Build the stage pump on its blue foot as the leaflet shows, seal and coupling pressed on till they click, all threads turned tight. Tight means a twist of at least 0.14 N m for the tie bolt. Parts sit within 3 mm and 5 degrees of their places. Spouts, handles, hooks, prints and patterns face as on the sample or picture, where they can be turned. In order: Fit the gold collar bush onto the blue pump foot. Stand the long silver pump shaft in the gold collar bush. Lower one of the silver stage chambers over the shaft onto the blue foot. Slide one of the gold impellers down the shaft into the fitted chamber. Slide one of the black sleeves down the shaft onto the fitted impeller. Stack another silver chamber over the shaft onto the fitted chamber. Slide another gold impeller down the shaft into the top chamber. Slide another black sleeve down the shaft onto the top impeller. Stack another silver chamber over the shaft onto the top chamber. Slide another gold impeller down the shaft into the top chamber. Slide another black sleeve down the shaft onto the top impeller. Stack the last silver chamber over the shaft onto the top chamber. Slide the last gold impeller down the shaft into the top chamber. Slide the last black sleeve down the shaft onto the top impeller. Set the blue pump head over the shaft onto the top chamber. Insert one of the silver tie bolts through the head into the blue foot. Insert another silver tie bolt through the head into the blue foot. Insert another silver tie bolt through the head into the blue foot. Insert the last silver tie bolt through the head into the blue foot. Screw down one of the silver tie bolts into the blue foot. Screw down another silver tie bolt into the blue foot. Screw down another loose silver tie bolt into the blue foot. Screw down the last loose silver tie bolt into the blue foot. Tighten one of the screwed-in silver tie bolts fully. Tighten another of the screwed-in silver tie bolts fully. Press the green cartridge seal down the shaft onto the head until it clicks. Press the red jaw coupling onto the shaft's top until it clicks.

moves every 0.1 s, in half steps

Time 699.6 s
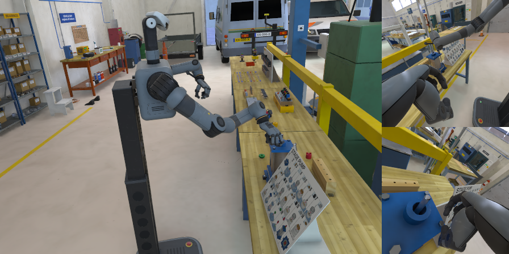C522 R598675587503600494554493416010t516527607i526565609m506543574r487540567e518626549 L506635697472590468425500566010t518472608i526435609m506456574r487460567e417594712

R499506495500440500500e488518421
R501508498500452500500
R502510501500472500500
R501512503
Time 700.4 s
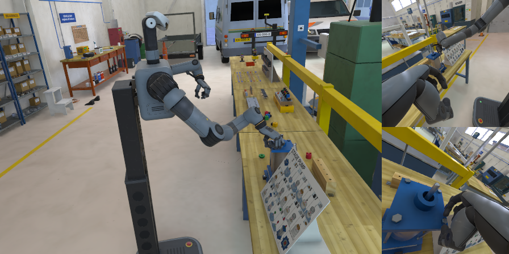C522 R598679587505600495580493440007t517529608i525563609m506543574r487540567e515629537 L506635697472590468425500566010t518472608i526435609m506456574r487460567e417594712

R502506497502502501500t500503500i499495500
R501502498500506500500i500495500
R500502500500508500500t500501500i500495500
R500502500500508500500t500498500i500499499
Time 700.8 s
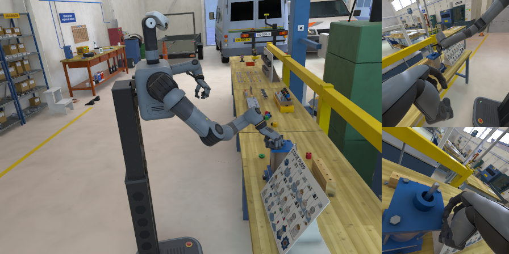C522 R599680587505600495578493437002t517532608i525558610m506543574r487540567e515629538 L506635697472590468425500566010t518472608i526435609m506456574r487460567e417594711

R500502500500506500500t501507496i499492494m500500499r500500499
R500502500500510500500t503516492i499484489m500500497r500500497
R499500502500526500500t504522488i499479485
R497500501500542500500m500500497r500500497
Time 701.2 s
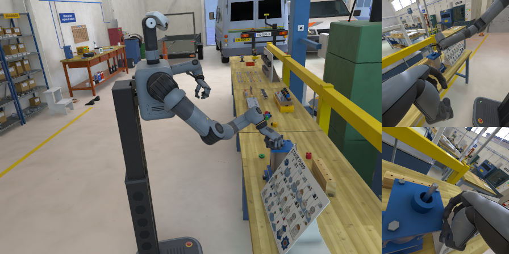C522 R599680587504600495571494429000t516533607i525556608m506543572r487540564e516628542 L506635697472590468425500566010t518472608i526435609m506456574r487460567e417594712

R497500501500550500500t505523487i498478484m500500497r500500497
R497500501498552499500t506523487m500500497r500500497
R496502500498554499500m500500497r500500497
R496502500500554500500t509523486m500500497r500500497
